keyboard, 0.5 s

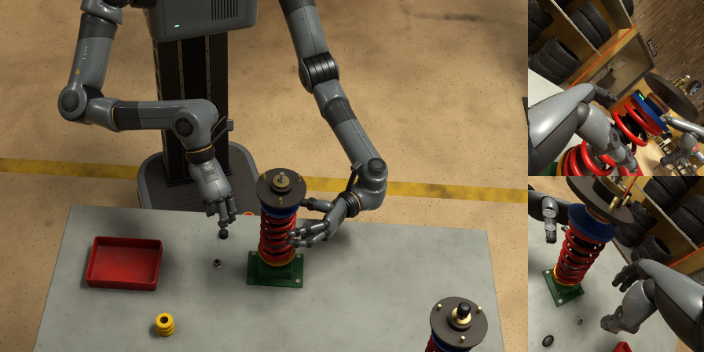R -60 1497 1155, 0 100 0, 43 0 -90, 58, tips 17 10 124, 27 84 124, 6 84 124, -13 40 66. L 107 1504 1135, -100 1 -1, -1 10 100, 96, tips 17 13 122, 29 -106 123, 6 -107 125, -13 -41 67. Base. Camera 1725, 2 77 64, 100 -3 0

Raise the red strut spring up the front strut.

R> d36 r108 s4 q4
